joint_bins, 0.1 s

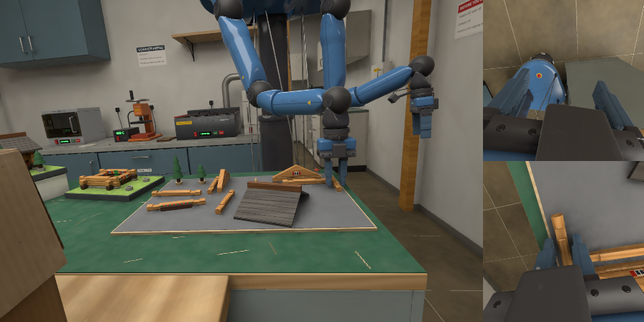R joints -28 22 69 0 -90 41, 509 13 25, 0 0 -100, -22 -98 0, 26. L joints 35 -5 118 0 -108 27, 352 406 110, 7 5 -100, 88 -47 4, 94. Torso joints 843. Base. Camera 1175 -316 271, -97 9 -23, 11 99 -7

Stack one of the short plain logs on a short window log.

128 128 128 128 128 128 51 128 128 128 128 128 128 255 128 128 128 128
